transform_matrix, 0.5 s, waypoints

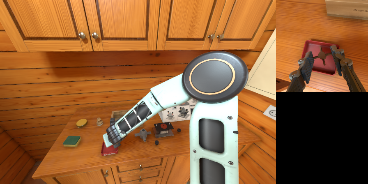R 375 332 104, 43 33 -84, 60 -80 0, 42. Base. Camera 11 141 662, 88 5 -48, 6 -100 0
matrix: 0.670 0.603 0.433 0.375 0.504 -0.798 0.331 0.332 0.545 -0.003 -0.838 0.104; gripper: 0.042
base: 0.000 0.000 0.000

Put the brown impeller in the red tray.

matrix: 0.666 0.610 0.429 0.371 0.508 -0.792 0.339 0.344 0.547 -0.007 -0.837 0.090; gripper: 0.032
